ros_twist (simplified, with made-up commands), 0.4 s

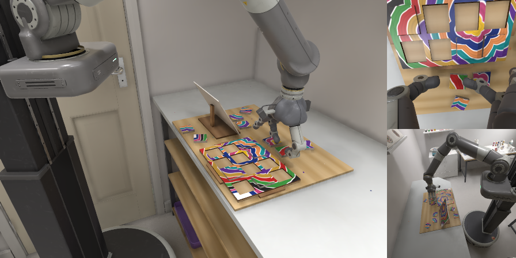R 671 35 909, -2 4 -100, -29 96 4, 47, tips 0 -36 158, 30 125 157, 0 34 161, -30 125 157. Base. Camera 444 -673 1369, -6 87 -48, 100 5 -4

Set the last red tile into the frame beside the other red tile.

twist: {linear: {x: 0.038, y: 0.062, z: -0.023}, angular: {x: -0.01, y: 0.01, z: -0.05}}
gripper: {position: 0.048}
thumb: {thumb_x: 0.000, thumb_y: 0.000, thumb_z: 0.000}
index: {index_x: 0.000, index_y: 0.000, index_z: 0.000}
middle: {middle_x: 0.000, middle_y: 0.000, middle_z: 0.000}
ring: {ring_x: 0.000, ring_y: 0.000, ring_z: 0.000}
cmd_vel: {linear: {x: 0.000, y: 0.000}, angular: {z: 0.000}}
